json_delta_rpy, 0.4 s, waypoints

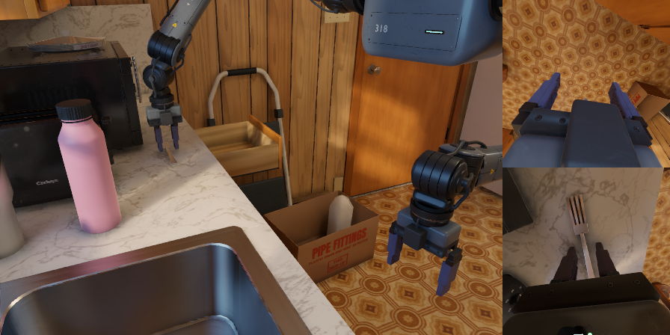R 504 -473 934, 0 0 -100, -98 22 0, 36. L 309 242 854, 0 0 -100, 0 -100 0, 94. Base. Camera 870 517 1343, -50 -75 -43, -82 57 -2

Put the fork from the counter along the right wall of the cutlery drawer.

{"right": {"position": {"x": 1.6, "y": 5.1, "z": -10.1}}, "base": {"forward": 0.1, "left": 0.1, "turn_left": 0.0}}
